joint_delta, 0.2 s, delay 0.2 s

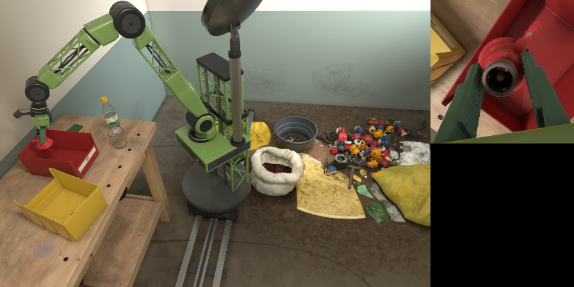R joints 6 18 100 5 42 167, 831 -62 1090, 35 2 -94, 7 -100 0, 41. Torso joints 470. Base. Camera 710 1253 1948, -37 -63 -68, -82 56 -8

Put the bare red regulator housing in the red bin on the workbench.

R519514551505434499488
